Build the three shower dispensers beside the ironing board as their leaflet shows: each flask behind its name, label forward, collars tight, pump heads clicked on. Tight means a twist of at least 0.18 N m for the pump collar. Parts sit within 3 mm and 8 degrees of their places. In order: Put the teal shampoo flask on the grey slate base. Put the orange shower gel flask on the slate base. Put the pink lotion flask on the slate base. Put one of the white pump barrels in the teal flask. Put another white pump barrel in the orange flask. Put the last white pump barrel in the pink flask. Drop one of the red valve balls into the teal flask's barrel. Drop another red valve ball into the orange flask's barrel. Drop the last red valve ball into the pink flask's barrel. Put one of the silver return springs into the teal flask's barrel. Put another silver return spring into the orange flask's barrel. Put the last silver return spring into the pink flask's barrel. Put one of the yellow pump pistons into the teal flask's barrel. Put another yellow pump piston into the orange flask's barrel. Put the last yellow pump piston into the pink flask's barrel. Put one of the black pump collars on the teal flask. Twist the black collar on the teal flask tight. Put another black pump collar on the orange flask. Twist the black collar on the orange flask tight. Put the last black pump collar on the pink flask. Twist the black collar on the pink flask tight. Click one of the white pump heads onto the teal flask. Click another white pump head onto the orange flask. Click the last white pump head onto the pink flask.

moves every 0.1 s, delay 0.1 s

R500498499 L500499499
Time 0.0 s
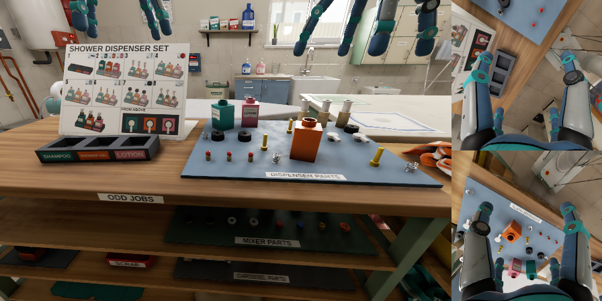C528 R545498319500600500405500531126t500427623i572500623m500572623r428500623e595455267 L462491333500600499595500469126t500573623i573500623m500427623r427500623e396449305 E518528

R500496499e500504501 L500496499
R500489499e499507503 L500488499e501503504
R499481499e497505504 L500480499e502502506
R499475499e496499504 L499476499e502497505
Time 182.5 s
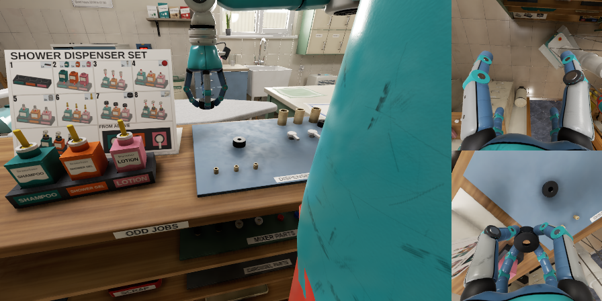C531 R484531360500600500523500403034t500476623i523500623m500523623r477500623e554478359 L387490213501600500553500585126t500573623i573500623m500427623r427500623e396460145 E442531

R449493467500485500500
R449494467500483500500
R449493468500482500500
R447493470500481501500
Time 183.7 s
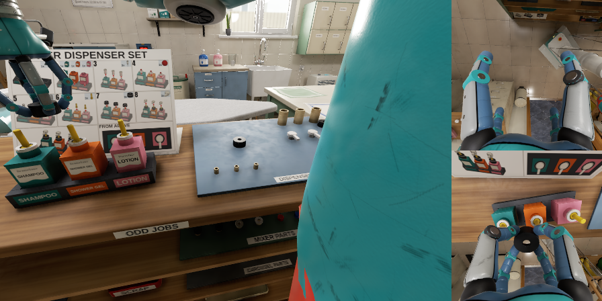C531 R414525325501600499583499445034t500476623i523500623m500523623r477500623e484478329 L387490213501600500553500585126t500573623i573500623m500427623r427500623e396459145 E442531

R478509493
R490507497501499501500
hold
hold
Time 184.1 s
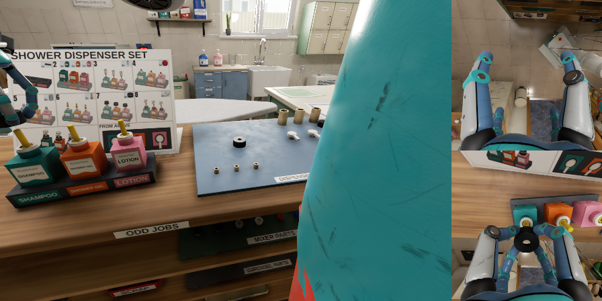C531 R405528322500600500586500449034t500476623i523500623m500523623r477500623e478478320 L387490213501600500553500585126t500573623i573500623m500427623r427500623e396459145 E442531

hold
hold
R501501500
R501503500
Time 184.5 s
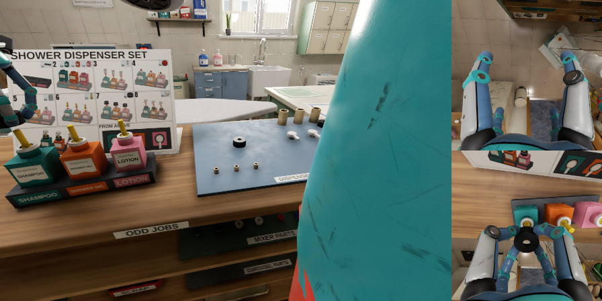C531 R405529322500600500586500449034t500476623i523500623m500523623r477500623e478478320 L387490213501600500553500585126t500573623i573500623m500427623r427500623e396459145 E442531

R502504500
R502503500
R501503500
R501503500
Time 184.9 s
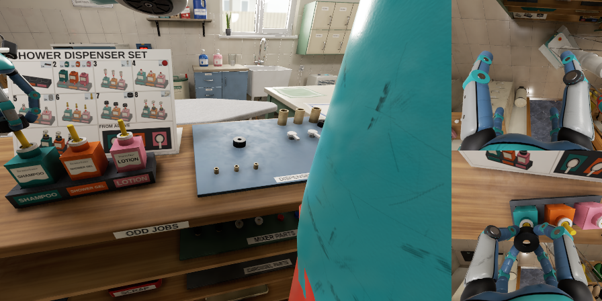C531 R406531323500600500586500449034t500476623i523500623m500523623r477500623e478479321 L387490213501600500553500585126t500573623i573500623m500427623r427500623e396460145 E442531

R501504500
R501504500
R501504499
R501503499
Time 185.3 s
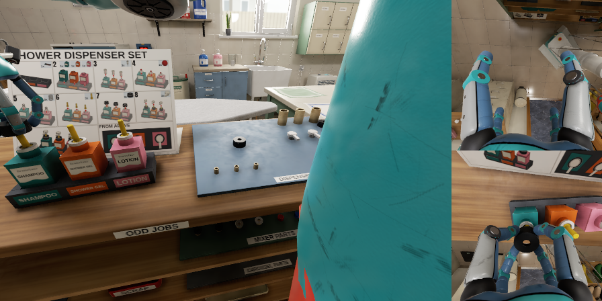C531 R406533323500600500586500449034t500476623i523500623m500523623r477500623e478480320 L387490213501600500553500585126t500573623i573500623m500427623r427500623e396460145 E442531

R501503500m501485494
R501504500
R501504499m501485494
R501504499m501485494
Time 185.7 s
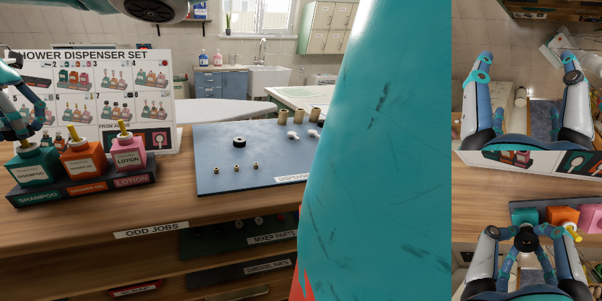C531 R406535323500600500586500449034t500476623i523500623m500523623r477500623e478481320 L387490213501600500553500585126t500573623i573500623m500427623r427500623e396460145 E442531

R501503499m501485494
R501503500m501485494
R501503500m501485494
R501504499m501485494
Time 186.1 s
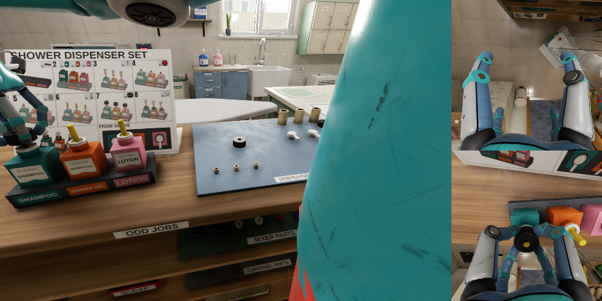C531 R406537323500600500586500449034t500476623i523500623m500523623r477500623e478483320 L387490213501600500553500585126t500573623i573500623m500427623r427500623e396460145 E442531

R500504498m501485494
R500504498m501485494
R501503499m502485494
R501503500m502485494
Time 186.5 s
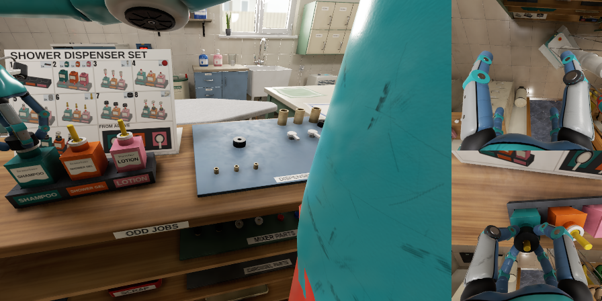C531 R406540322500600500586500449034t500476623i523500623m500523623r477500623e478484319 L387490213501600500553500585126t500573623i573500623m500427623r427500623e396460145 E442531

R501504500m502485494
R501504499m502485494
R501503500i484500493m502485494
R501503500m502485494
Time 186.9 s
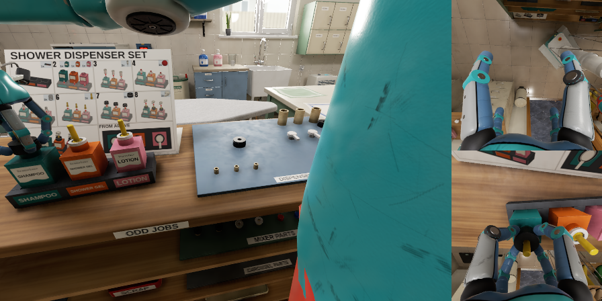C531 R406542322500600500586500449034t500476623i523500623m500523623r476500623e478485319 L387490213501600500553500585126t500573623i573500623m500427623r427500623e396459145 E442531

Rm502485494
R501498500m502485494
Rm502485494
Rm502485494
